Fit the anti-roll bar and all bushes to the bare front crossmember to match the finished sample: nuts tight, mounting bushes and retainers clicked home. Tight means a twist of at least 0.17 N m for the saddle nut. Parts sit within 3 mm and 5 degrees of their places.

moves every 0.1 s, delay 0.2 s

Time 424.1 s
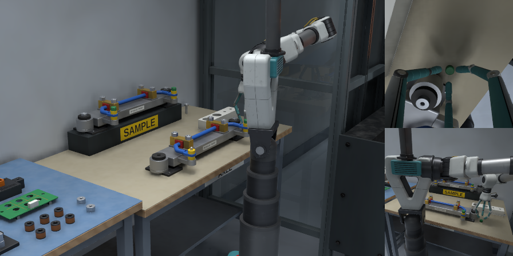C519 R558695851500600500579500439036t500475700i521512700m479512699e638585844

R502515496
R501517497500500501500
R501517497
R500514498
R500509499
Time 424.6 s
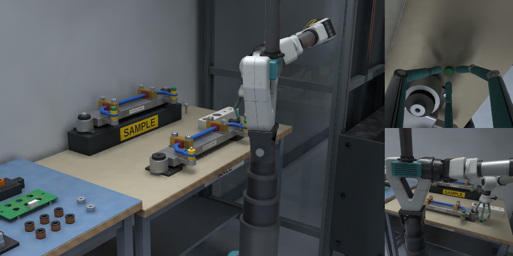C519 R559701850500600500579500439036t500475700i521512700m479512699e638586844

hold
hold
Rt500503500i498498500m502499500
Rt500505500i496497500m504498500
Rt500505500i496497500m504498500
Rt500505500i495497500m504498500
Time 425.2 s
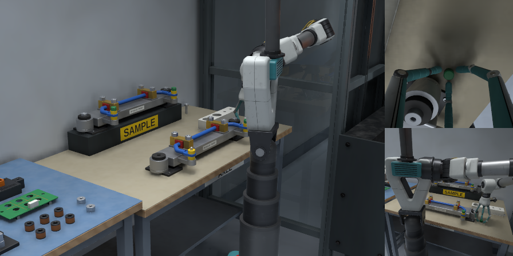C519 R559704850499600500579501439035t500476700i520512700m479512699e637587846

Rt500505500i495498500m504498500
Rt500505500i495498500m504498500
Rt500501500i499500500m504498500
Rt500504499i496497499m504498499
Rt500509497i489493496m510494496
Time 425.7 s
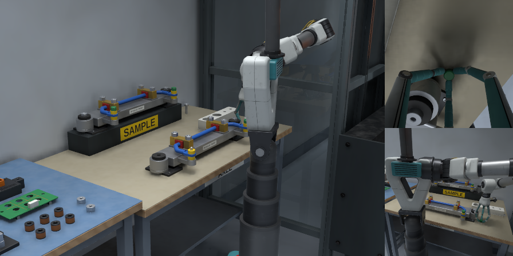C519 R559704850499600500579501439021t500483700i514509700m485509700e637587846

Rt500513495i484490493m515491494
Rt500510496i487492494m512493495
Ri488492495
hold
Rm512492495
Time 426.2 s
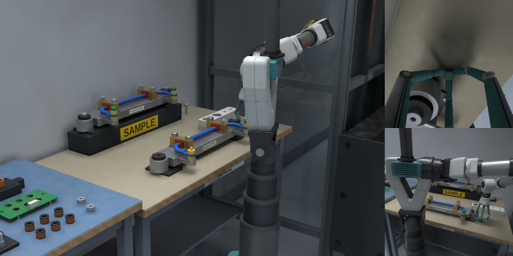C519 R559704850499600500579501439018t500485699i513508699m486508699e637587846

hold
Rt500510497i487493495
Rm513492495
R500495498t500511497i486492495m513491495
R500487498
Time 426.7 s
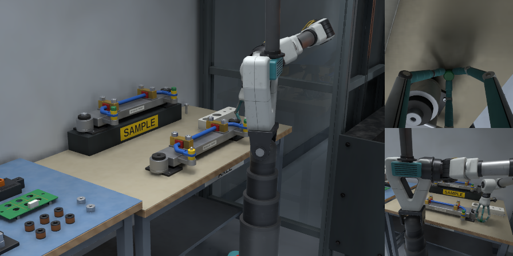C519 R559704850499600500579501439018t500485699i513508699m486508699e637587846

R500473499i486492494m514491494e509496489
R500456499t500512496i485491494e515493482
R500442499m515491494e517492478
R500434498m515490494e518490477
R497435496t500513495i483490493m517489493e512492483
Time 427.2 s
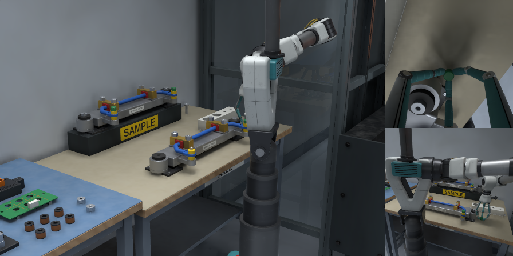C519 R559697850499600500579501439018t500485699i513508699m486508699e639586843

R491441493499499500500e505494492
R481453488499498499500t500513496e493499508
R469469481499496499500
R456483474500495499500
R446492468500494500500
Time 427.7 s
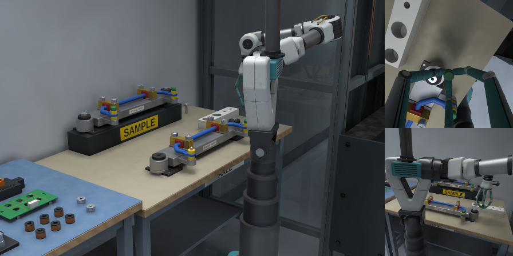C519 R557672848499600500580501440018t500485698i513508699m486508699e644582837

R440497464500494500500
R437499462500493500500
R436499461500493500500
R437499460500493501500
R439499457499493501500
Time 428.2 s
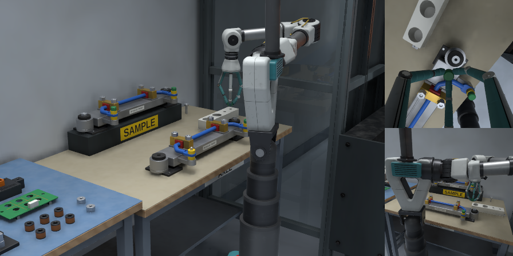C519 R536668836500600500585500447018t500485699i513508699m486508699e621589857

R442499454500493501500e402546523
R446498449500493500500
R451498444500492500500
R457498439500492500500
R463499435500492501500e411519486
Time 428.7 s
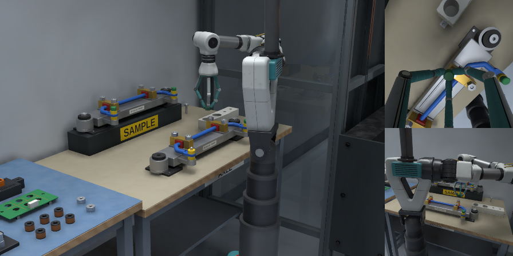C519 R511668818500600500590500455018t500485699i513508699m486508699e579610871

R471499432500492501500e417502481
R477498430500492501500e423489478
R485498428500492501500e427481474
R492499427500492500500e428485467
R498499427500493500500e431489461
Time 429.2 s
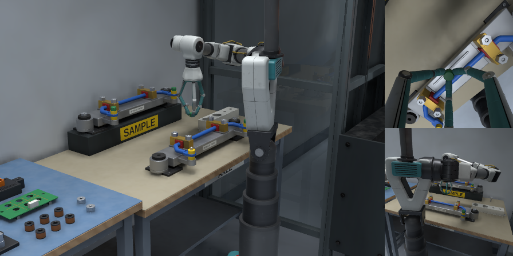C519 R496667791499600500594501466018t500485699i513508699m486508699e539616865

R503499426499493500500e435485457
R505499426499493500500e438485451
R506499426499493500500e441488446
R506499427499493500500
R507499429499494500500i483491494m516488493
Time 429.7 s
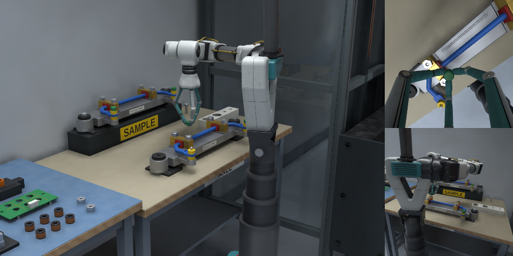C519 R495667761499600500597501476018t500485699i513508699m486508699e508609846

R506501436500494501500
R506506447500495501500
R504512462
R503517477499498500500
R501516489
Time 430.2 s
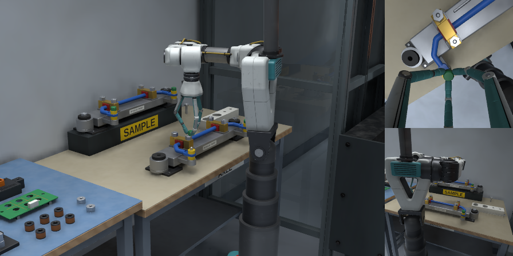C519 R497668733499600501599501485018t500485699i512508699m485507699e487607819

hold
R501504499
Ri485490494m518489493
hold
hold
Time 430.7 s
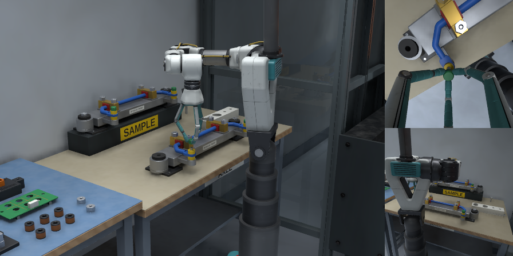C519 R498673727499600500599501487018t500485699i512508699m485507699e485611814

hold
hold
R502500498
hold
hold
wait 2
